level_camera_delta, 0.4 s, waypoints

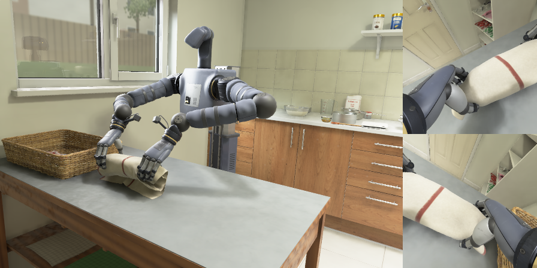R -342 385 1190, 17 98 -7, -57 4 -82, 78, tips 12 1 125, 20 96 124, 4 91 125, -12 88 121, -27 89 109. L -177 383 1076, -19 97 18, 57 -4 82, 61, tips 12 -9 124, 20 -86 125, 4 -82 125, -12 -78 122, -27 -80 109. Base. Camera 463, 1 21 98, 100 -4 0

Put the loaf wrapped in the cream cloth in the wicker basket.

R502473500500499500485t504513501i501488501m500499500r500500500l500500500 L497473503500500501485t503495500i501504500m500501500r500499500l500499500 B500500500
